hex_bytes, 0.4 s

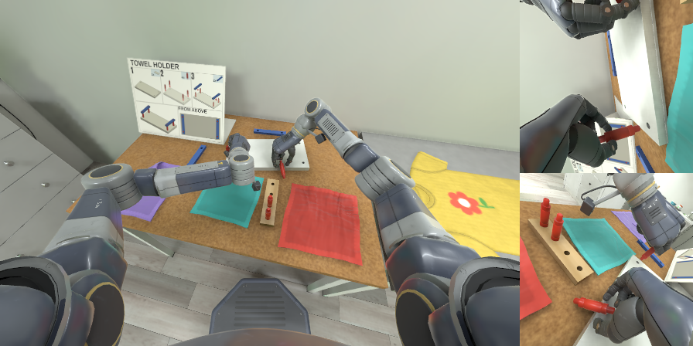R 89 534 466, 1 99 -10, -98 -2 -22, 18, tips 15 24 125, 15 70 126, 6 44 74, -10 40 66, -21 39 59. L -119 475 487, -69 53 50, -56 6 -83, 5, tips 15 -32 124, 16 -60 125, 6 -44 66, -10 -42 59, -21 -40 54. Base. Head 0 52. Camera 1373, 0 79 62, 100 0 0

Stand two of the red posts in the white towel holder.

800800800800800800D428008268008017DF80080080080080080080080080080080B8028107FC7F780BFFF800800800800800800800800800800800800800800800800800800800800
